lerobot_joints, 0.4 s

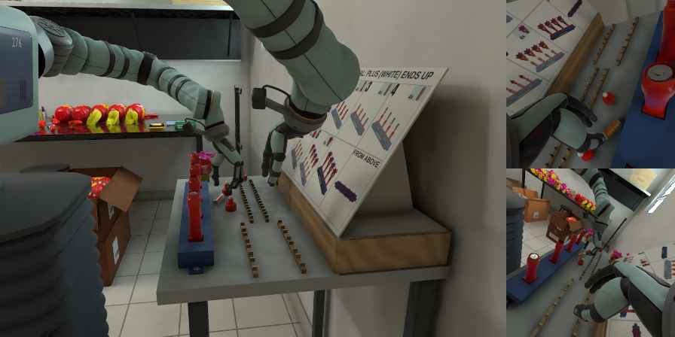R joints 111 43 -121 76 -25 59 92, 520 -70 932, -24 1 -97, 4 100 0, 30, tips 13 18 105, 18 60 105, 4 61 105. L joints 62 69 -71 113 81 -63 56, 458 212 824, -26 4 -97, -87 43 25, 21, tips 13 -23 104, 18 -56 105, 4 -56 105. Torso joints 229. Base. Camera 405 -629 1107, 14 95 -28, 99 -15 0
{"right_j1.pos": 111.1, "right_j2.pos": 42.8, "right_j3.pos": -121.0, "right_j4.pos": 75.8, "right_j5.pos": -25.0, "right_j6.pos": 58.9, "right_j7.pos": 91.6, "right_grip.pos": 38, "right_thumb_x.pos": 13.0, "right_thumb_y.pos": 17.6, "right_thumb_z.pos": 104.5, "right_index_x.pos": 18.1, "right_index_y.pos": 60.5, "right_index_z.pos": 105.3, "right_middle_x.pos": 3.9, "right_middle_y.pos": 60.8, "right_middle_z.pos": 105.4, "left_j1.pos": 62.0, "left_j2.pos": 69.3, "left_j3.pos": -71.0, "left_j4.pos": 112.8, "left_j5.pos": 81.2, "left_j6.pos": -62.8, "left_j7.pos": 55.9, "left_grip.pos": 26, "left_thumb_x.pos": 12.7, "left_thumb_y.pos": -22.5, "left_thumb_z.pos": 104.1, "left_index_x.pos": 17.7, "left_index_y.pos": -56.0, "left_index_z.pos": 105.3, "left_middle_x.pos": 3.6, "left_middle_y.pos": -55.9, "left_middle_z.pos": 104.9, "t1.pos": 229.3, "forward.pos": 0.0, "left.pos": 0.0, "turn_left.pos": 0.0}

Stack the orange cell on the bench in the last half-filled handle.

{"right_j1.pos": 111.0, "right_j2.pos": 42.8, "right_j3.pos": -121.0, "right_j4.pos": 75.7, "right_j5.pos": -25.0, "right_j6.pos": 58.9, "right_j7.pos": 91.6, "right_grip.pos": 38, "right_thumb_x.pos": 13.1, "right_thumb_y.pos": 17.0, "right_thumb_z.pos": 104.6, "right_index_x.pos": 18.1, "right_index_y.pos": 60.0, "right_index_z.pos": 105.4, "right_middle_x.pos": 3.9, "right_middle_y.pos": 60.4, "right_middle_z.pos": 105.4, "left_j1.pos": 59.2, "left_j2.pos": 68.8, "left_j3.pos": -71.2, "left_j4.pos": 112.7, "left_j5.pos": 76.4, "left_j6.pos": -61.1, "left_j7.pos": 59.3, "left_grip.pos": 26, "left_thumb_x.pos": 13.1, "left_thumb_y.pos": -22.7, "left_thumb_z.pos": 104.1, "left_index_x.pos": 17.6, "left_index_y.pos": -55.5, "left_index_z.pos": 105.3, "left_middle_x.pos": 3.9, "left_middle_y.pos": -56.4, "left_middle_z.pos": 104.9, "t1.pos": 229.2, "forward.pos": 0.0, "left.pos": -0.1, "turn_left.pos": 0.0}
